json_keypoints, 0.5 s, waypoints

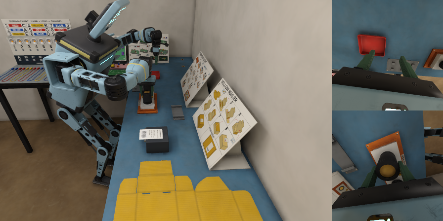R 436 -47 109, 0 1 -100, -99 -14 0, 57. L 390 407 167, 1 0 -100, 14 -99 0, 69. Base. Camera 768 -1100 700, -16 82 -55, 98 20 1
{"right": {"points": [435.7, -48.2, 228.9, 474.4, -42.0, 109.0, 397.8, -52.9, 108.8]}, "left": {"points": [389.3, 407.3, 286.8, 396.4, 363.2, 166.8, 383.6, 451.7, 166.8]}, "base": [0.0, 0.0, 0.000]}

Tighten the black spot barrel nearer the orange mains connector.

{"right": {"points": [435.4, -47.5, 229.5, 459.5, -75.3, 109.6, 413.0, -19.7, 109.4]}, "left": {"points": [389.5, 406.6, 286.4, 396.1, 363.1, 166.1, 384.6, 451.7, 166.7]}, "base": [0.0, -0.3, 0.000]}
